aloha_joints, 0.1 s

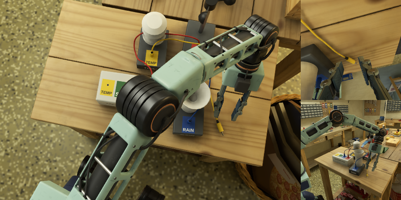R joints 1 61 -28 60 5 90 -39, 511 -205 57, -52 -14 -84, 28 -96 -1, 40. Torso joints 313. Base. Camera 256 -83 1025, 19 10 -98, 46 -89 0
[0.023, 1.066, -0.489, 1.052, 0.093, 1.562, -0.685, 0.29, 0.313, 0.000, 0.000, 0.000]

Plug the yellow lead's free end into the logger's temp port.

[0.009, 1.042, -0.489, 1.135, 0.086, 1.503, -0.692, 0.24, 0.313, 0.000, 0.000, 0.000]
